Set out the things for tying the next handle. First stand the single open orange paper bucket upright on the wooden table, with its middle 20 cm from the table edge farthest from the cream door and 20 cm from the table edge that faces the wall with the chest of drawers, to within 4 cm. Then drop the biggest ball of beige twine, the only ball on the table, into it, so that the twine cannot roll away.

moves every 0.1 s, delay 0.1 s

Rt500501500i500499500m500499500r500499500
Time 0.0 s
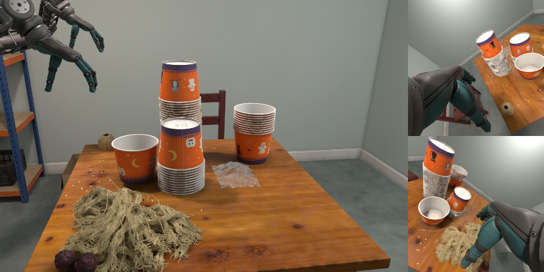C520 R407549483500600500599500515096t515488623i521606624m504606625r487607622e332538413 L379537607499600501401499486096t515512623i521394624m504394625r487393622e305529668

R501505505t500512501i500488501m500488500r500488500 L501504500498501501500
R503513514500498499500t500512501i500486501 L502510499496503503500
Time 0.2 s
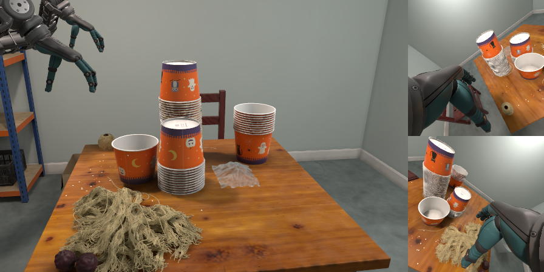C520 R407550484500600500599500515095t515492624i521601625m504603625r487603622e332538413 L380538607499600500401499486096t515512623i521394624m504394625r487393622e305530668

R505524525501497498500t500514501i500487500m500488500r500489500 L503518499493504506500
R506533534501496497500t500513500i500488500m500488500r500488500 L505525499490506509500
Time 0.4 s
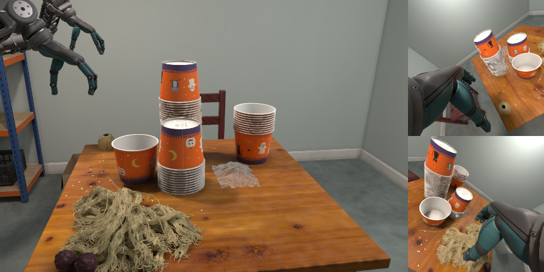C520 R409554488501600500598499517077t515501624i521591625m504594625r487594622e334540415 L380541606495600495401494490096t515512623i521394624m504394625r487393622e305532669

R507538539501495496500t500512500i500488500m500488500r500488500 L506529499487507510500
R507539541501495496500t500511500i500494500m500488500r500489500 L506531498487508510500
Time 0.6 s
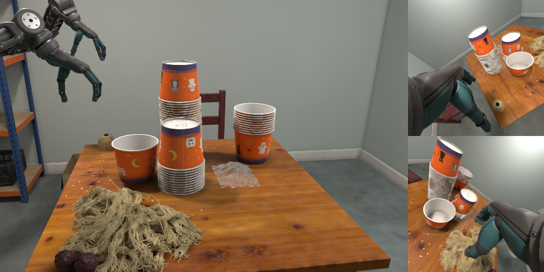C520 R411564499504600501598496522057t515511624i521581625m504584625r488584622e337543417 L381549605485598485401484497096t515512623i521394624m504394625r487393622e304535669

R507540541501495497500t500504500i500495500m500495500r500495500 L506532498487508510500
R508541540501495496500t500503500i500496500m500495500r500495500 L506532498487508511500
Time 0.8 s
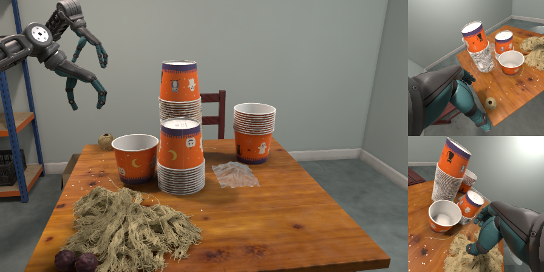C520 R412571505506600502597494524051t515514625i521580625m504580625r488581622e340547421 L382554605478595479402479503096t515512623i521394624m504394625r487393622e304539669

R508540540501495496500t500499500i500499500m500499500 L506532498486507511500
R508540541501495496500t500509499i500495499m500496499 L506532497486507511500
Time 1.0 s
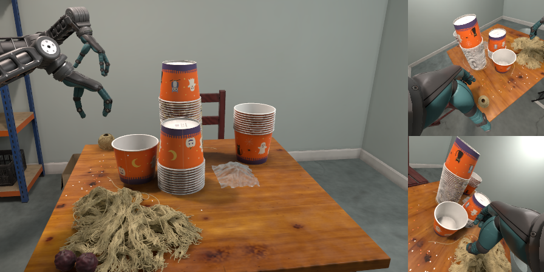C520 R414579513508600502596491527049t515514625i521578625m504579625r488579622e343551426 L383560604469591471405471511096t515512623i521394624m504394625r487393622e304542669

R507539540501495496500t500500499i500499500m500499500 L506533497487508510500
R507538539501495496500t500508499i500494500m500497500 L506533497487508510500e505515495
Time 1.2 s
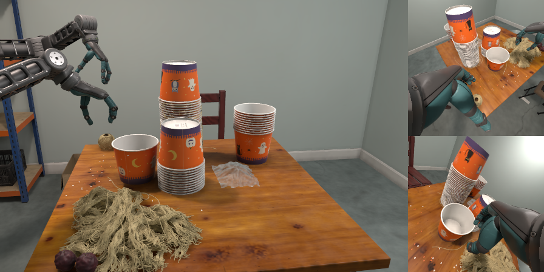C520 R415587522511599503594489531043t515519624i521576625m504577625r488578622e346555431 L383567603461585465408465519096t515512623i521394624m504394625r487393622e305546668

R506532533501496497500t500498500i500501500m500501500 L506533497487507510500
R505525525501497498500t500498501i500502500m500501500 L506533497487507510500
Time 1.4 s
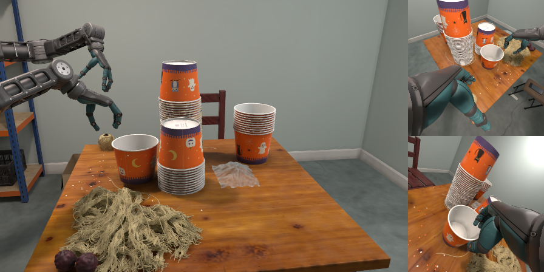C520 R417594529513599504593487534040t515520624i521574625m504576625r488578622e348558436 L384573602452578460412461527096t515512623i521394624m504394625r487393622e306549667

R503515514m500501500 L506533497487507510500
L506532496488507510500
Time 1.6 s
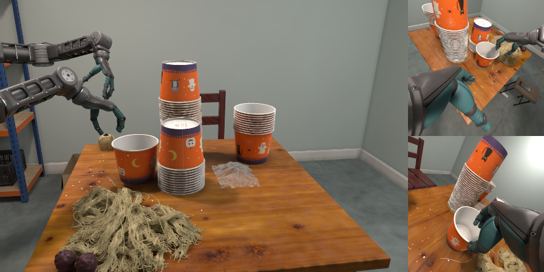C520 R417598533513599505593486535046t515517624i521577625m504577625r488578622e349560438 L385580601445570455417457536096t515512623i521394624m504394625r487393622e309553664

R500501500 L504526497490506509500
L503520498492505506500
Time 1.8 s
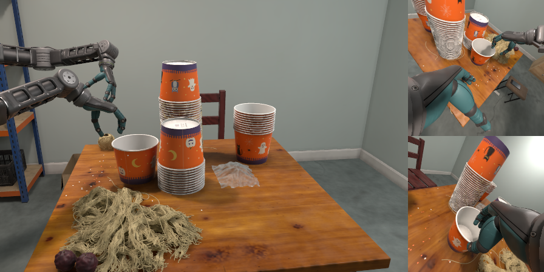C520 R417598533514599505593485535046t515516625i521577625m504577625r488578622e349560439 L386586600437561453423454544096t515512623i521394624m504394625r487393622e312557661

L502512499495503503500
hold
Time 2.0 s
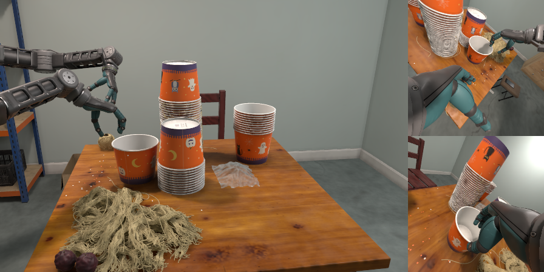C520 R417598533514599505593485535046t515516625i521577625m504577625r488578622e349560439 L386588600435558452424454547096t515512623i521394624m504394625r487393622e313558659

hold
hold
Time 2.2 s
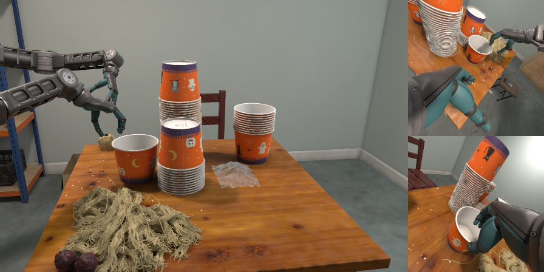C520 R417598533514599505593485535046t515516625i521577625m504577625r488578622e349560439 L386588600435559452424454547096t515512623i521394624m504394625r487393622e313559659

hold
R502511500t500501500i500499500m500499500r500499500 L501503501503500497500t500499500i500501500r500502500
R503522500 L502507501506499494500t500494502i500503501m500502500
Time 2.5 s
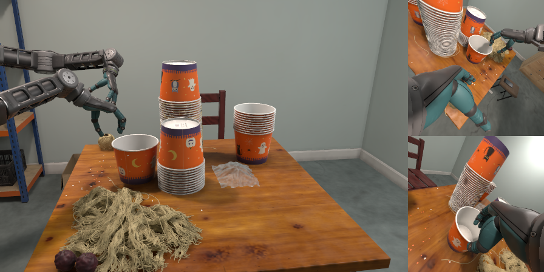C520 R417598533514599505593485535046t515516625i521577625m504577625r488578622e349561439 L386588600435559452424455547096t515512623i521394624m504394625r487393622e313558660

R503530500500499500500 L503511502509499490500t500498501i500501501
R503530501t500506500i500495500m500495500r500495500 L503515502510499488500t500501500
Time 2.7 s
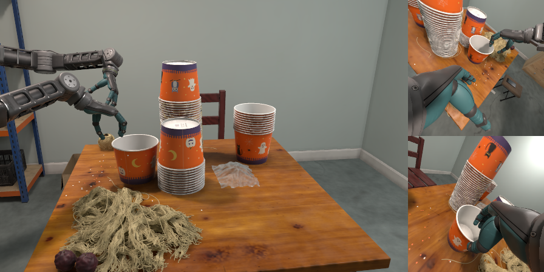C520 R418605533514599505592485535045t515517625i521576625m504577625r488577622e348563439 L387591601440567456420457543096t515509624i521396625m504395625r488395622e311558661

R504528501r500495500 L503517503512498486500
R503523502t500505500i500496500m500495500r500495500 L503517502512498485500t500501500e486496511
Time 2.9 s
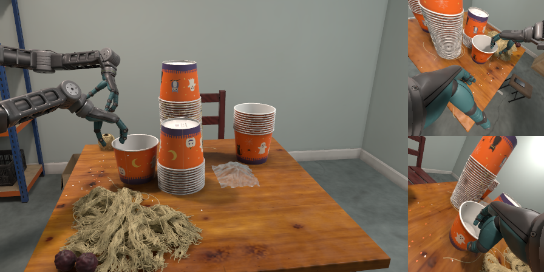C520 R419610533514599505592485536039t515520625i521574625m504574625r488575622e348565440 L388594601445573460417461540096t515510624i521397625m504396625r488395622e309558662

R501514501t500505500i500496500m500495500r500495500 L504517503512498485500
Rt500505500i500496500m500495500r500495500 L504517502512498485500
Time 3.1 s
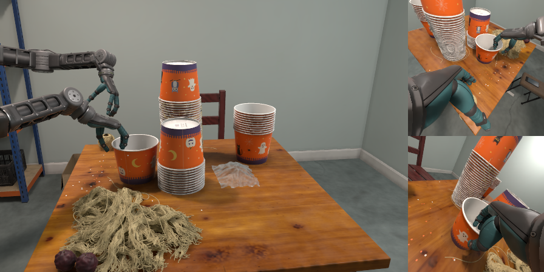C520 R420614534514599505592485536034t515523625i521571625m504571625r488572622e348566440 L389598602455582466413467536096t515511623i521398625m504396625r488395622e307557664

Rt500505500i500496500m500495500r500495500 L503518501512498485500
R501500499t500505500i500496500m500495500r500495500 L503518501512498485500
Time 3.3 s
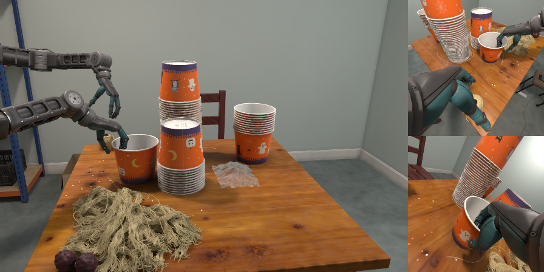C520 R420615534514599505592485536027t515526625i521569625m504568625r488568622e348566440 L390602603464589473409474532096t515511624i521398625m504396625r488395622e304557666

Rt500505500i500496500m500495500r500495500 L503518502513499486500
R500500500t500505500i500496500m500495500r500494500 L503517502513499485500
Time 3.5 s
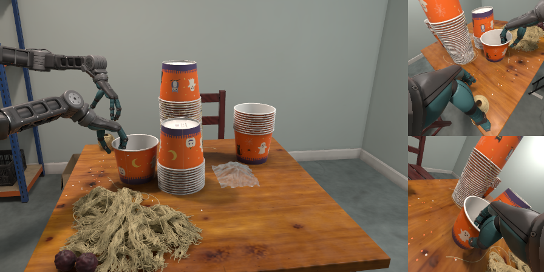C520 R420615533514599505592485536022t515529625i521566625m504565625r488565622e348566440 L391606603474595480406481529096t515510624i521398625m504396625r488395622e302558667

Rt500505500i500496500m500495500r500494500 L503518501512498485500
Rt500505500i500495500m500495500r500494500 L502517501510498487500
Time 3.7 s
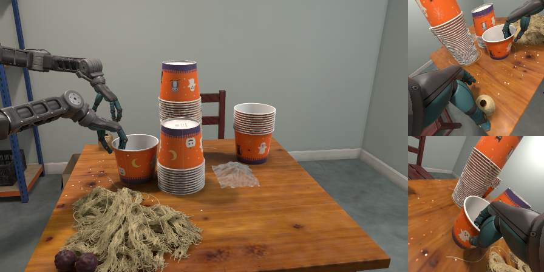C520 R420615534514599505592485536016t515532625i521564625m504561625r488561622e348566440 L392610604485598489404489527096t515510624i521398625m504396625r488395622e301559668

Rt500505500i500495500m500495500r500494500 L502514501508499490500
Rt500506500i500495500m500495500r500494500 L502509501506499492500
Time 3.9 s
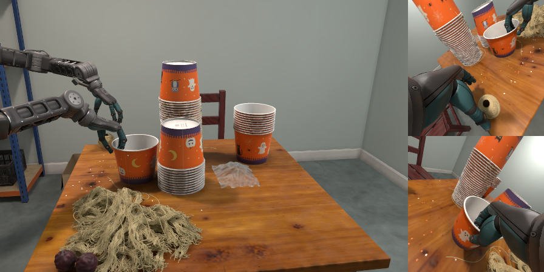C520 R420615533514599505592485536010t515535625i521561625m504558625r488558622e348566440 L393613605494600496403495525096t515510624i521398625m504396625r488395622e300560668

Rt500506500i500495500m500495500r500494500 L501505501504500495500
Rt500506500i500495500m500495500
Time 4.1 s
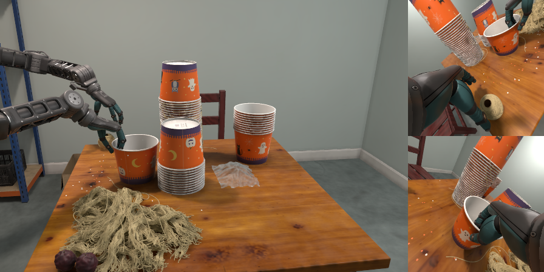C520 R420615533514599505592485536002t515539625i521557625m504554625r487553622e348566440 L394615605500600500403500524096t515510624i521398625m504396625r488395622e299560668

Rt500502499i500495500m500496500r500499499
Rt500504498i500498499m500500499r500498499
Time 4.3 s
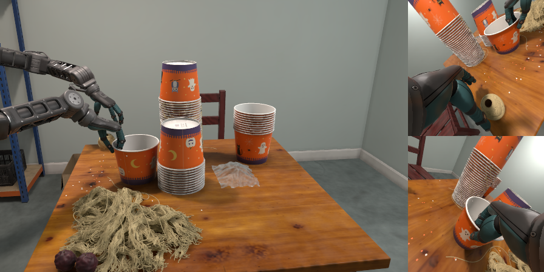C520 R420615533514599505592485536000t515540625i521556626m504552626r487552622e348566440 L394615605500600500403500525096t515510624i521398625m504396625r488395622e299560668

Rt500511496i500495498m500499499
Rt501518494i499493497m500497498
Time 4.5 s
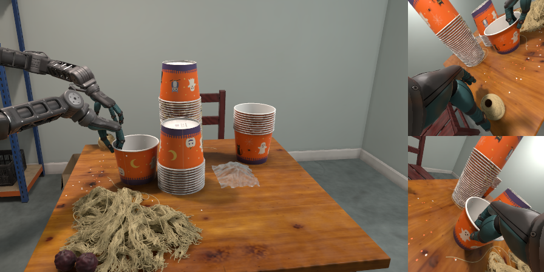C520 R420615533514599505592485536000t516540624i521555625m504552625r487551622e348566440 L394615605500600500403500525096t515510624i521398625m504396625r488395622e299560668

Rt501519493i499491496m500496498r501497499 L500502499t500499500i500499500m500501500r500501500
Ri499490496m500496498 L500510498
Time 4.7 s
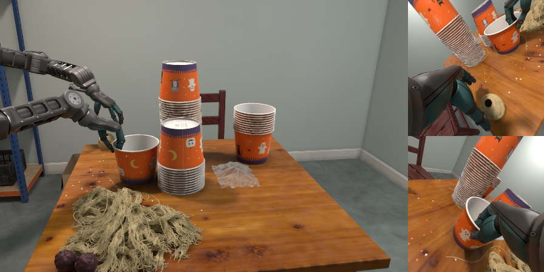C520 R420615533514599505592485536000t516542624i521555626m504552625r487551622e348566440 L394615605500600500403500525096t515510624i521398625m504396625r488395622e299561668

Ri500489496 L499519496
L499526496
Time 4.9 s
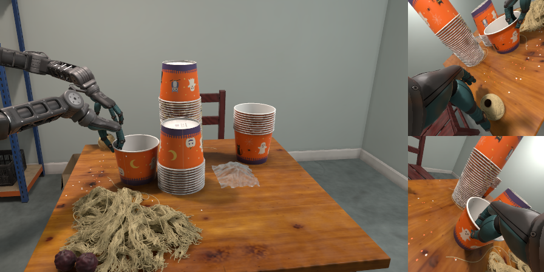C520 R420615533514599505592485536000t516542624i521555625m504552625r488551622e348566440 L394619604500600500403500525096t515510624i521397625m504396625r488396622e299562667

Rm501496498 L499529497
L500529499e501508496
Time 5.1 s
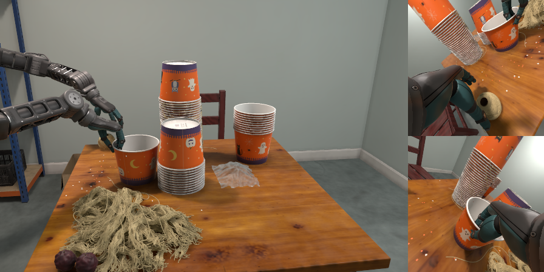C520 R420615533514599505592485536000t516542624i521555626m504551625r488551622e348566440 L393623604500600500403500525096t515509624i521397625m504396625r488396622e299564666

L500528500t500493501i500506500m500506500r500506500e501507497
L500524500t500487501i500513500m500512500r500512500
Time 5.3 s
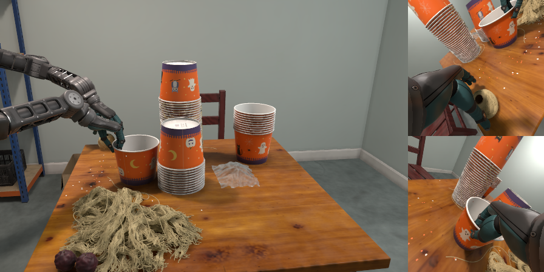C520 R420615533514599505592485536000t516542624i522555626m504551625r488551622e348566440 L393629604500600500403500525096t515509624i521397625m504397625r488396622e300566666

L499521500i500512500m500512500r500512500
L500512500i500511500m500512500r500512500
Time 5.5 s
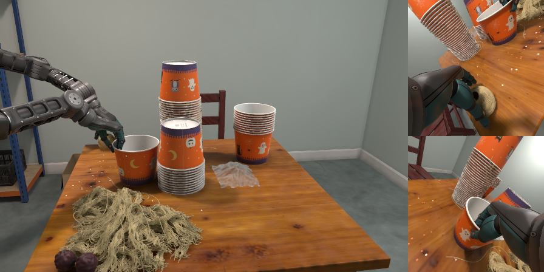C520 R420615533514599505592485536000t516542624i522555626m504551625r488551622e348566440 L393634604500600500403500525081t515502624i521407625m504405625r488405622e300567665

Lt500509498m500512500r500512500
Li500499500m500512500r500512500
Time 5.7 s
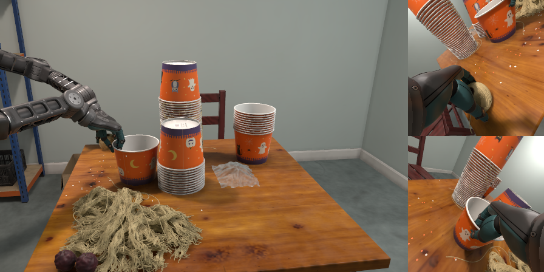C520 R420615533514599505592485536000t516542624i522555626m504551625r488551622e348566440 L393636603500600500403500525070t515499625i521413626m504414625r488414622e300568665

Lt500508499i500499500r500507500
Lt500491501i500502500m500498500r500501500
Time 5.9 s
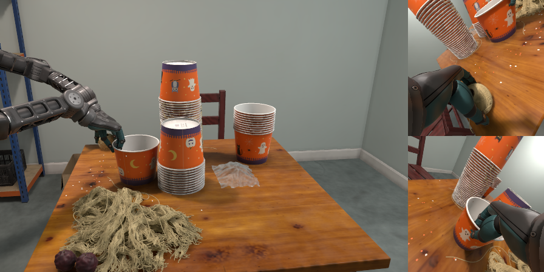C520 R420615533514599505592485536000t516542624i522555626m504551625r488551622e348566440 L393636604500600500403500525076t515507624i521412626m504421625r488421622e300568665

Lt500484502i500507500m500497500r500498500
Lt500481501i500509500m500498499
